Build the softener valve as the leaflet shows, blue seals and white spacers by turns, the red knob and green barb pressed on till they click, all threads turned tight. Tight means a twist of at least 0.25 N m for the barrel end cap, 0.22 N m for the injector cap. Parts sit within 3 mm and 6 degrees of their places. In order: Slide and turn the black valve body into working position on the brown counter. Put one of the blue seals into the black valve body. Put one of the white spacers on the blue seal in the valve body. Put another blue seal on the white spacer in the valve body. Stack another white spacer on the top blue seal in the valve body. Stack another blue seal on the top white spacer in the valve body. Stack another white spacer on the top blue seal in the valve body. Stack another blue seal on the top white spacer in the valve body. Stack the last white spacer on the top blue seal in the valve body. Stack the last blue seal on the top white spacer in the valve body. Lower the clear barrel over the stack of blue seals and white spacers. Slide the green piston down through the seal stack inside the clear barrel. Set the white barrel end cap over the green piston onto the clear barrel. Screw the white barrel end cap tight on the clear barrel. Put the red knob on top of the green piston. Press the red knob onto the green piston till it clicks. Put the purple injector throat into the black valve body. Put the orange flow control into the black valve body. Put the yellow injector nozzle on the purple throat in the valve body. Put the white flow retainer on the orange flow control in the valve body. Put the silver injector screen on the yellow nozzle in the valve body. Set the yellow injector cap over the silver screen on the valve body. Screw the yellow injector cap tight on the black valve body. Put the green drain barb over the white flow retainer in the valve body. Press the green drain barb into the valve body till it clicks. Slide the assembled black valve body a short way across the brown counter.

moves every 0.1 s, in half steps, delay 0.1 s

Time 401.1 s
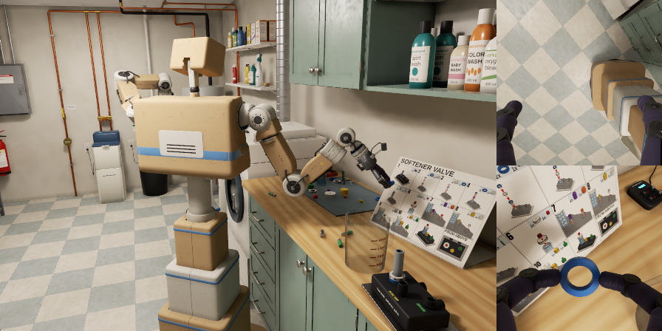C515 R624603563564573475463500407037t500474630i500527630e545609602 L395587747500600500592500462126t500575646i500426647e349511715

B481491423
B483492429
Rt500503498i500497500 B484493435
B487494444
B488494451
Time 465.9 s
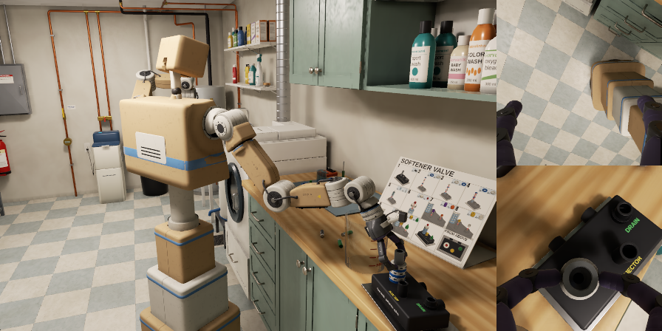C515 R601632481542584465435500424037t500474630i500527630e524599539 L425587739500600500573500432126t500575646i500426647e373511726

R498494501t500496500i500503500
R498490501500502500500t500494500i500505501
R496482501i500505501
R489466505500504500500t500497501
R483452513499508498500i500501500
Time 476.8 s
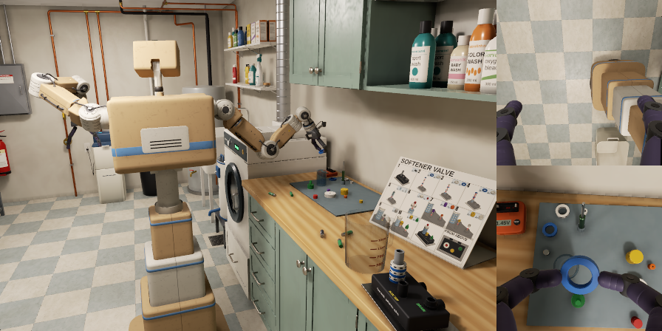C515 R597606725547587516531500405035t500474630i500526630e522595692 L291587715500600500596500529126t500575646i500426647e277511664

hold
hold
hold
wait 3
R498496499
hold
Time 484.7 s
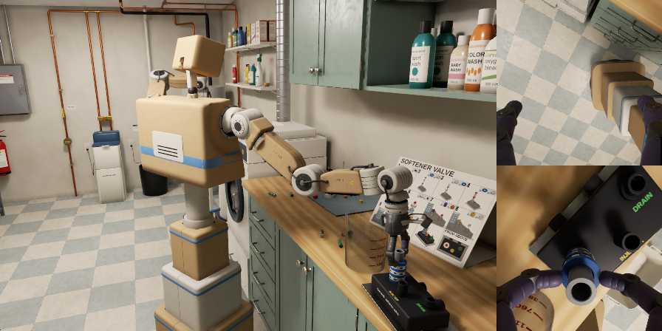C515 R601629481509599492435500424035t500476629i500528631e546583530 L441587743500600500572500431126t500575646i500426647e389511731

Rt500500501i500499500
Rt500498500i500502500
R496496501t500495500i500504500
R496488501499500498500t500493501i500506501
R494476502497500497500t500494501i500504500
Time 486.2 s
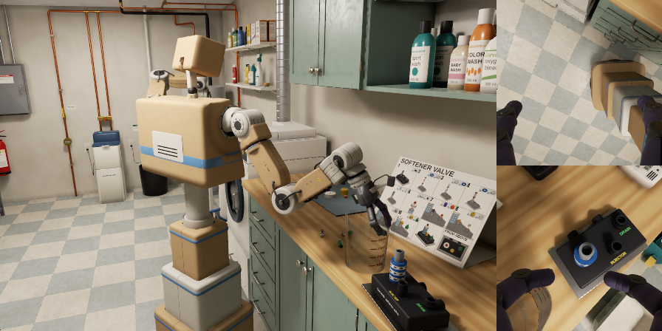C515 R593608489547584474451500413049t500467630i500533631e531602539 L441587743500600500572500431126t500575646i500426647e390511731

hold
hold
R498496499500500500500
hold
hold
B503503507
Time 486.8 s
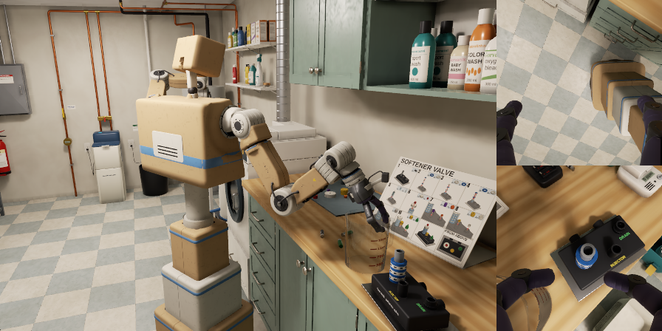C515 R592607490551582473452500412049t500467630i500533631e530604542 L441587743500600500572500431126t500575646i500426647e390511731

B508508520
B513513536
B518518549
B522523560
B524526567
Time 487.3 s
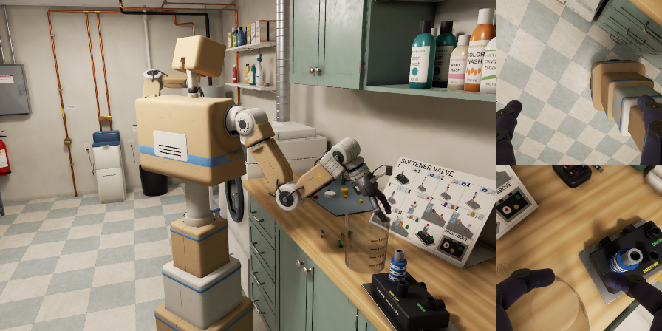C515 R604607511553582478461500408049t500467630i500533631e536604557 L428587749500600500579500438126t500575646i500426647e378511732

B526528572
B527529574
B527529574
B524526567
B522524560
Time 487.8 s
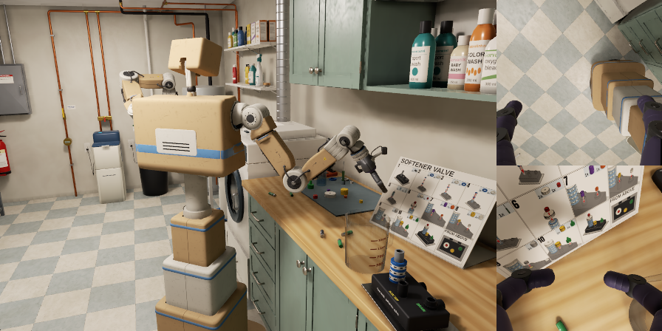C515 R622607576557582492486500401049t500467630i500533631e545604602 L391588760500600500592500460126t500575646i500426647e347511731

B518519550
B513514536
B508508522
B504503510
B504499511
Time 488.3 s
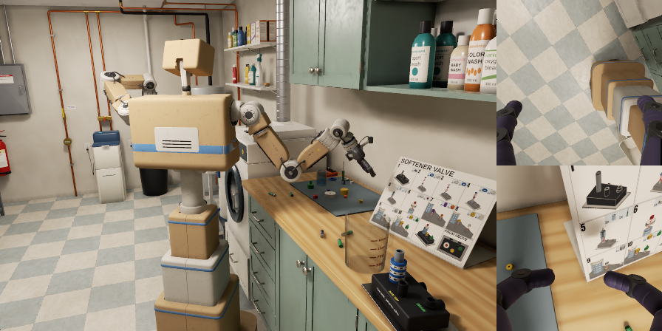C515 R624606617558582501502500400049t500467630i500533631e544604631 L366588762500600500597500476126t500575646i500426647e328511726

B508498523
B514497539
B518496552
B522495562
B524495568
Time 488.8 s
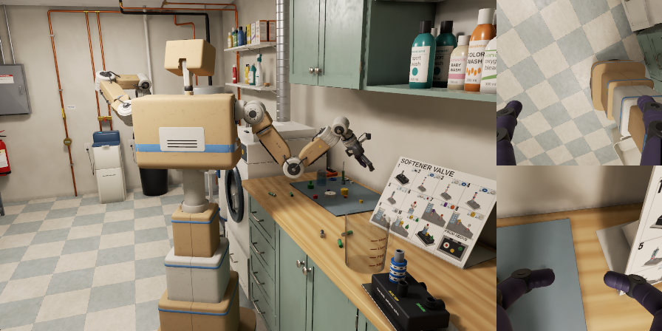C515 R629607644557582508513500401049t500467630i500533631e548604649 L358587759500600500599500487126t500575646i500426647e324511719

B526495573
B526495576
B525495573
B523495566
B521496557
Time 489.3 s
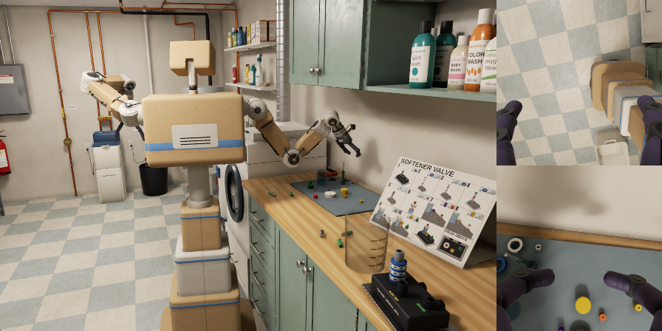C515 R630607708553582522539500408049t500467630i500533631e550604691 L337588748500600500599500513126t500575646i500426647e314511700

B517497548
B512498534
B507498520
hold
hold
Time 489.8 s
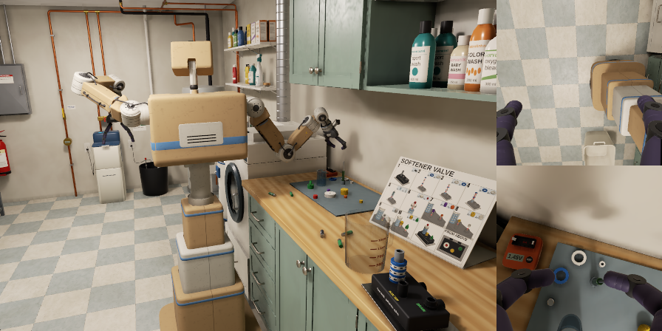C515 R621607744549582530552500415049t500467630i500533631e545604716 L326588739500600500596500528126t500575646i500426647e311511688

hold
hold
hold
R504512501497498505500
R514530505494496510500
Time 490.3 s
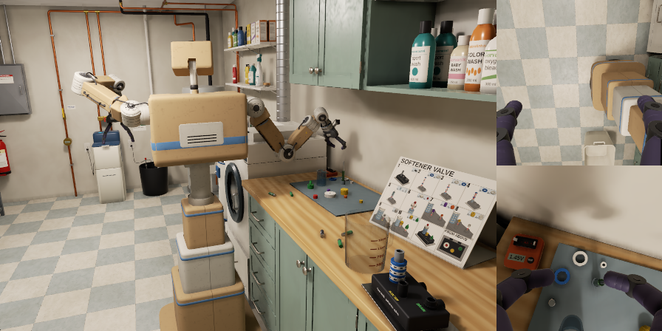C515 R622607744549582530552500415049t500467630i500533631e545604716 L326587739500600500596500528126t500575646i500426647e312511689

R527554509489492515500
R537576515485490522500
R540590519484488525500
R538594519481488523500
R533590514485490521500
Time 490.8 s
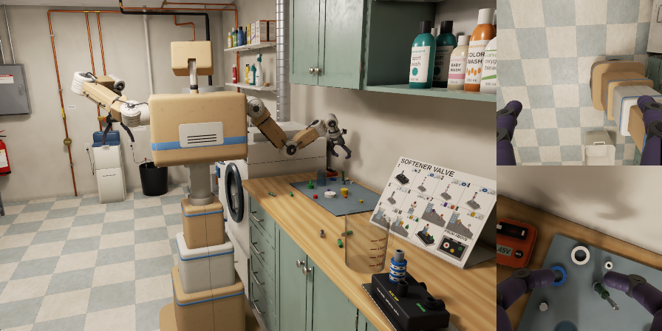C515 R629624748533591524559500419049t500467630i500533631e551598721 L326587739500600500596500528126t500575646i500426647e311511689

R526582512486492516500
R514556507492496508500
R507532502495498505500
R502512499
hold
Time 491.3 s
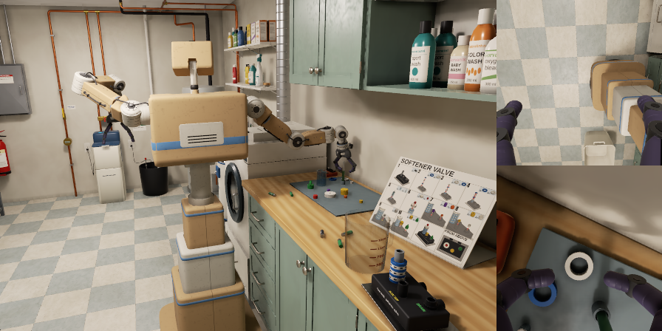C515 R634642751518597515564500423049t500467630i500533631e559589725 L327587739500600500596500528126t500575646i500426647e311511689

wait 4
R498496499
hold
hold
hold
R498506499
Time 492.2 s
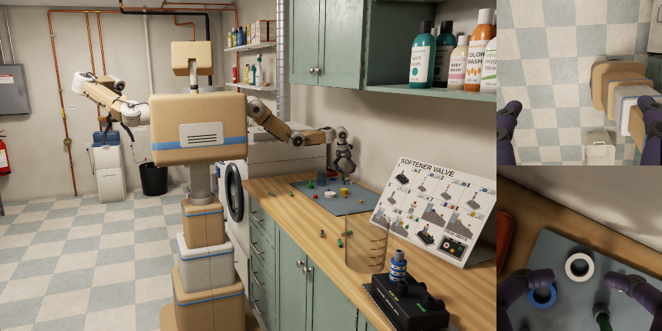C515 R634643751518597515564500423049t500467630i500533631e559589726 L327587739500600500596500528126t500575646i500426647e311511689

R498516499
R497530497
R499538496
R499538496
R499530498
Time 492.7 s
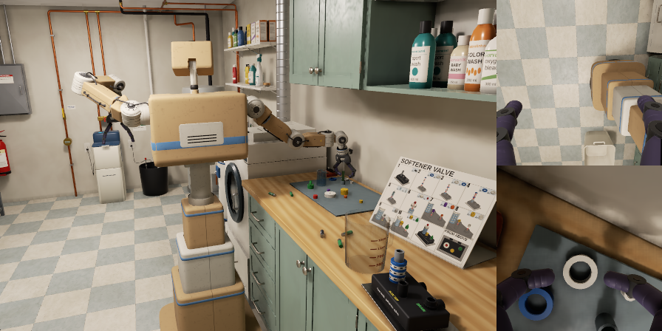C515 R634651751518597515564500423049t500467630i500533631e558589726 L327587739500600500596500528126t500575646i500426647e311511689

R498518499
R499508498
hold
Ri500500501
Rt500500501
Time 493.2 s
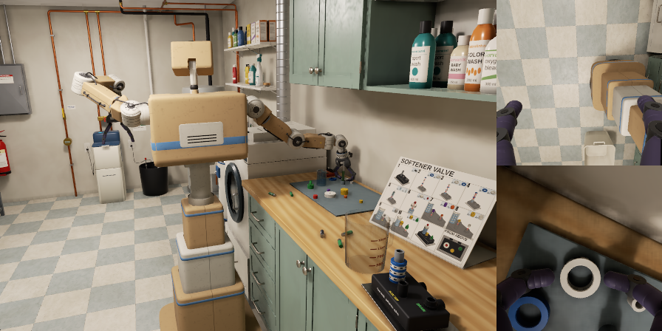C515 R634655751519597515564500423049t500467630i500532631e559588726 L326587739500600500596500528126t500575646i500426647e311511689

hold
Rt500505500i500495500
R498500499
hold
Rt500506500i500495500
Rt500506500i500495500
Ri500495500
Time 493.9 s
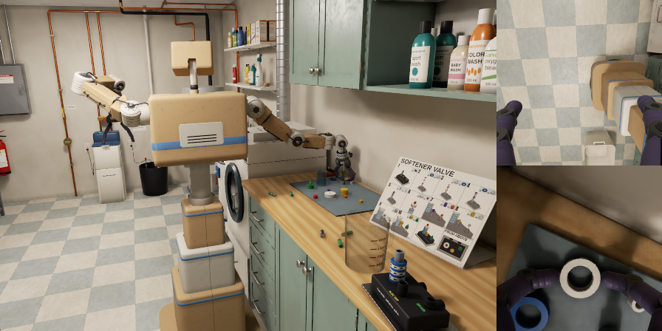C515 R634655751519597515564500423040t500472630i500529630e559588726 L327587739500600500596500528126t500575646i500426647e311511689

Rt500500499i500497499
Rt500501498i500493497
Rt500504497i500489496
Ri500491497
Ri500491498
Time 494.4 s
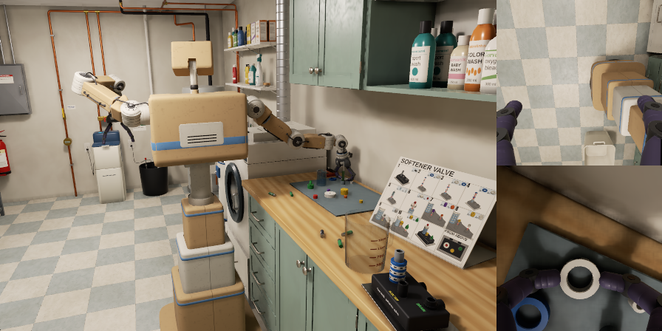C515 R634655751518597515564500423036t500474629i500527629e559588726 L327587739500600500596500528126t500575646i500426647e312511689

R499492496t500504499i500493499
R499486496t500502500i500496500
R498478499501500498500i500497500
R496470501
R495464503501502498500i500496498
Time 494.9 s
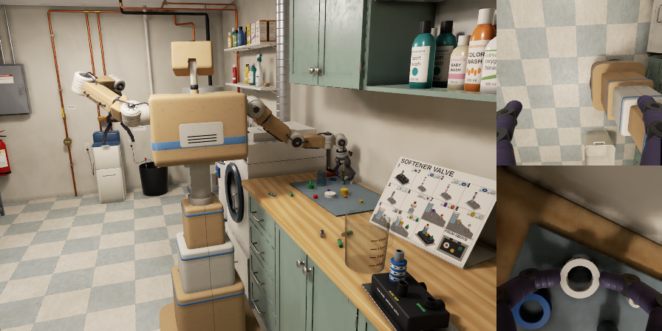C515 R634652751519597516564500423037t500474630i500527631e558589726 L327587739500600500596500528126t500575646i500426647e311511689

R493460504503502497500
R490446501507504494500
R487430497508506490500
R481412490511510485500t500503499i500495499
R475400484514514482500t500504498i500494498
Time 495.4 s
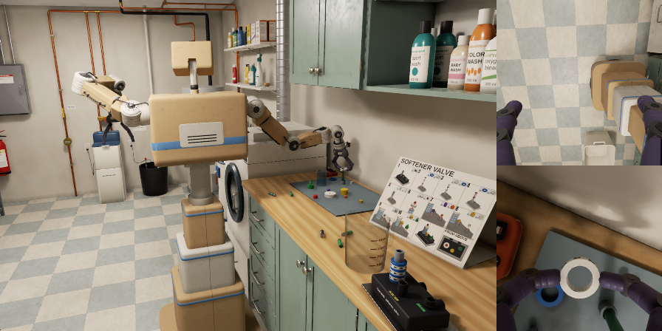C515 R632638752526595519560499420037t500474630i500527630e554594725 L327587739500600500596500528126t500575646i500426647e311511689

R469396477515518479500
R466398472516520475500t500505498i500493497
R463410468514520476500t500505498i500491497
R463422468513520478500e483524444
R469440475510516483500t500506498e490514453
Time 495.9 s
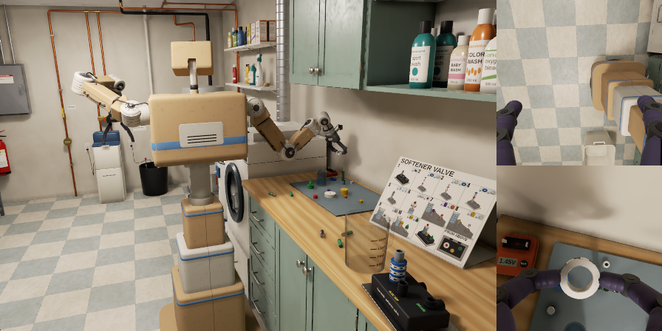C515 R624613746549583525546500411036t500474630i500526630e547603715 L326587739500600500596500528126t500575646i500426647e312511689

R479460483506512490500e495506466
R491480490503506495500e501502481
Rt500504499i500494499e500500494
Rt500502499i500497499
hold
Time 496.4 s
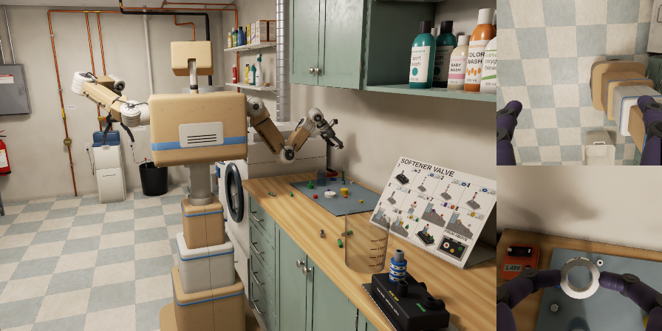C515 R620606743557579525540500408036t500474630i500527630e545605708 L326587739500600500596500528126t500575646i500426647e312511689

Ri500496499
hold
B499500497
B495501487
B490503472
B486505458
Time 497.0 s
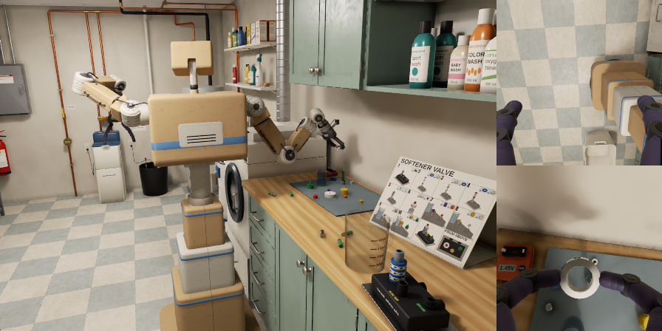C515 R622606738557579523537500407037t500474630i500527630e546605705 L328588741500600500597500526126t500575646i500426647e312511690

B481506446
B478507436
B475508428
B475508426
B475508427
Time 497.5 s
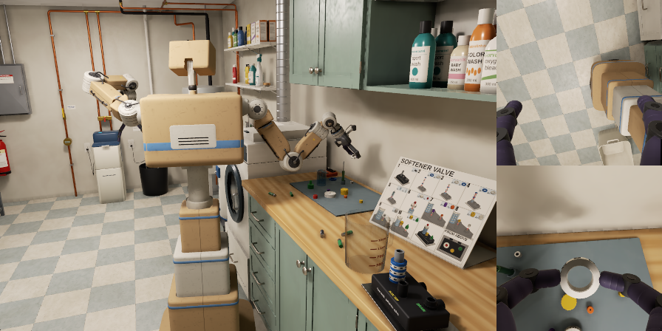C515 R630606684561579510516500401037t500474630i500527630e548605672 L344587752500600500600500504126t500575646i500426647e316511705

B475508429
B478507437
B482505448
B486504458
B490503473
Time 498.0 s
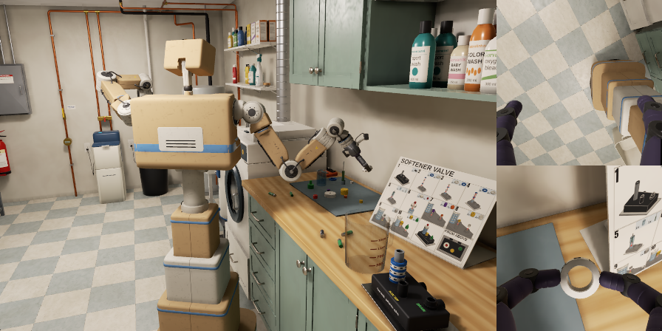C515 R625606628562579496493500400037t500474630i500527630e543605634 L363587760500600500598500481126t500575646i500426647e326511722

B495501487
B497498491
B493493482
B487488467
B482484453
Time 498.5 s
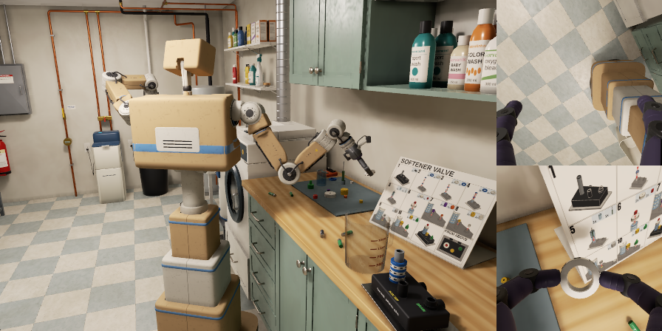C515 R623605611561579491486500401037t500474630i500527630e541605622 L371588762500600499596500474126t500575646i500426647e331511726

B477480442
B473477433
B471476428
B470475425
B470475427
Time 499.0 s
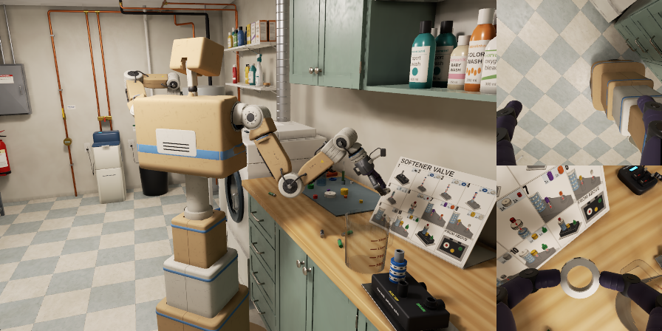C515 R616606551557579477463500407037t500474630i500527630e539605585 L406587757500600500588500452126t500575646i500426647e356511732

B472477431
B475479438
B480482448
B485487462
B490491475
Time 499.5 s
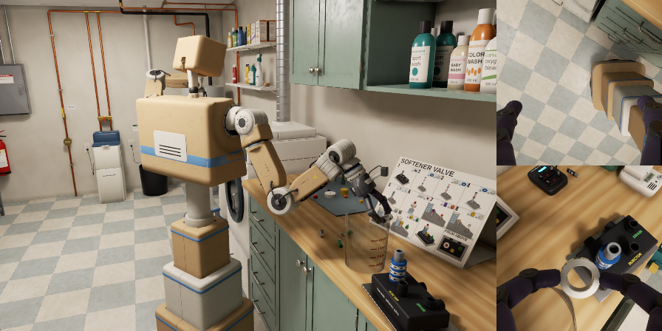C515 R596606498551579465443500418037t500474630i500527630e527605546 L437587745500600500575500434126t500575646i500426647e385511732

hold
hold
hold
hold
hold
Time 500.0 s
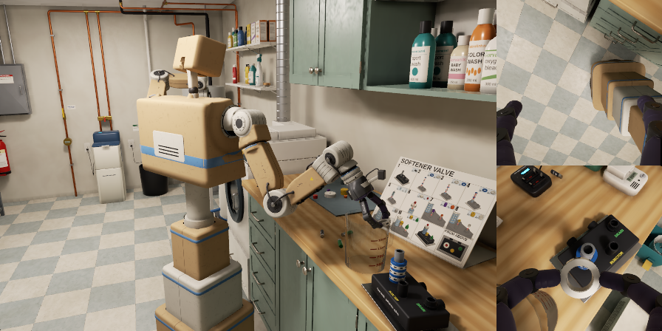C515 R592606492550579463441500419037t500474630i500527630e524605538 L441588744500600500573500431126t500575646i500426647e390511731

hold
hold
hold
hold
R501500496503500503500
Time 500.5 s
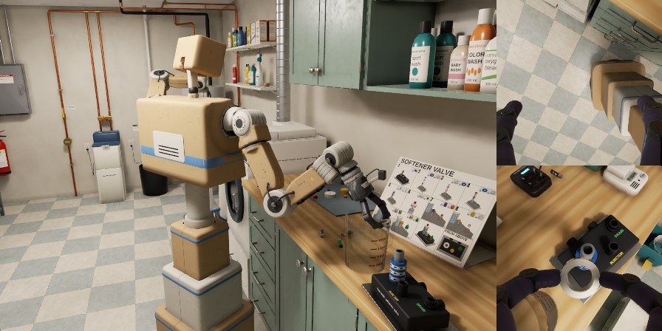C515 R593606491550579464441500419037t500474630i500527630e524605539 L441587743500600500573500431126t500575646i500426647e390511731

R505506488506502509500
R512512482512504515500
R516518475516506521500
R522522472519506524500t500503500i500495498
R522524472519506524500i500494498
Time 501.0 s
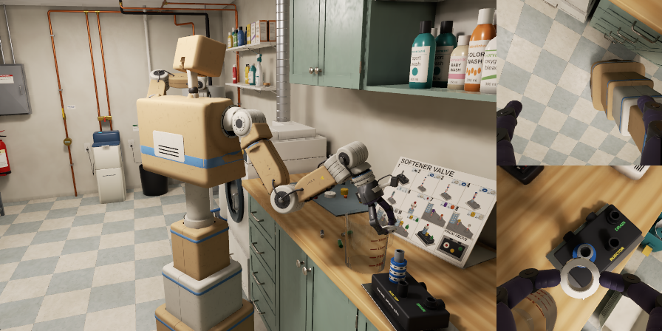C515 R596610487538588470438500421036t500474630i500527630e529600534 L441587743500600500573500431126t500575646i500426647e390511731

R520528472519506524500t500504499i500493497
R518528473518504522500t500505498i500492497
R511522480514504515500i500491497
R505516488508502508500t500506498i500491497
hold
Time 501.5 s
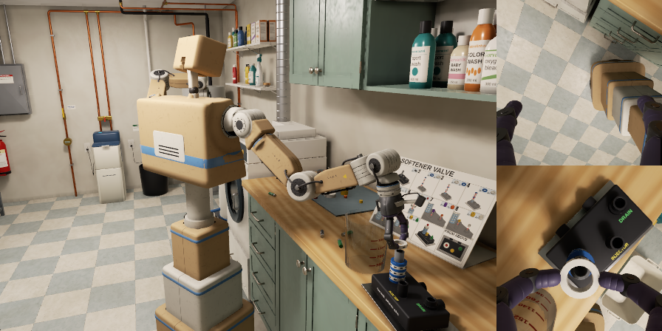C515 R600618481519597484435500424035t500474630i500526630e542588530 L441587743500600500573500431126t500575646i500426647e390511731

R498500499500500500500t500504499i500494498
Rt500502499i500496499
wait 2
Rt500503499i500496499
hold
R496496499
hold
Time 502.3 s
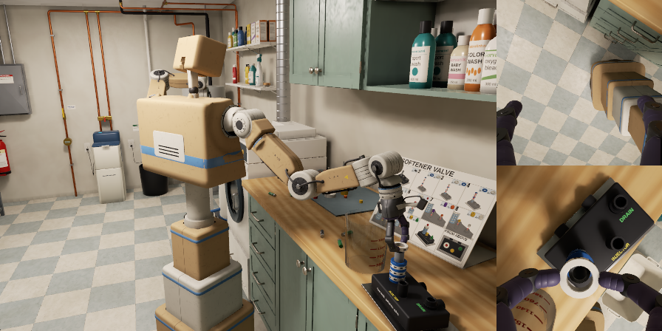C515 R600619481519597484435500424036t500473630i500526630e543587530 L441587743500600500573500431126t500575646i500426647e390511731

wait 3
R498498501
R498500501
R498504501
R498508499
R498512499
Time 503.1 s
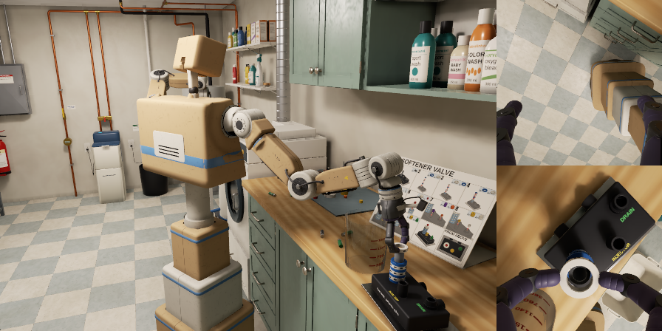C515 R601620481518597484435500424036t500473630i500526630e543587530 L441587743500600500573500431126t500575646i500426647e390511731

R498518499
R496524501
R496524501
R496520501
R498512499
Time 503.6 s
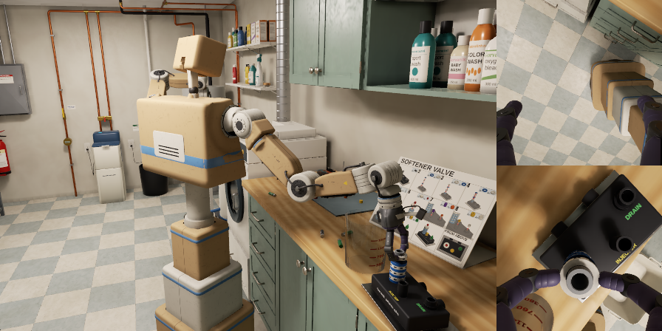C515 R601626481518597484435500424036t500473630i500526630e542589532 L441587743500600500573500431126t500575646i500426647e390511731

R498506499
hold
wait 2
Rt500502499i500498499
Rt500500499i500499500
Rt500498500i500502500
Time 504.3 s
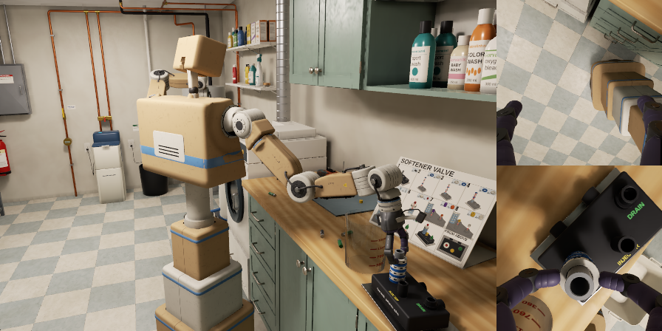C515 R601628481519597484435500424037t500473630i500527630e542590532 L441587743500600500573500431126t500575646i500426647e390511731

R496494501t500495500i500504500
R496486501t500494501i500506501
R493474504497500497500
R486458510492498492500i500502501
R475444517488494485500
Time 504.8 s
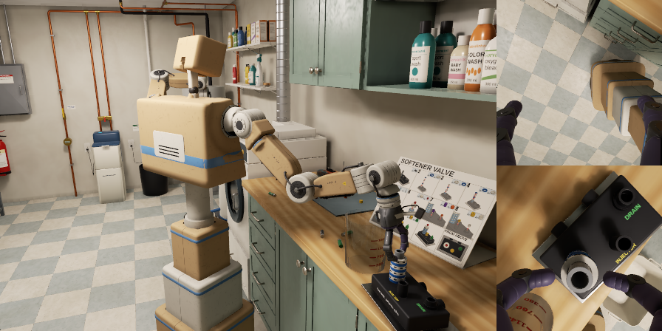C515 R600624481520596483435500424049t500467631i500532631e542590532 L441587743500600500573500431126t500575646i500426647e390511731

R469436523484492479500
R462434528481490474500
R462440530480490472500t500501500
R464448530481492474500
R474462521487494481500
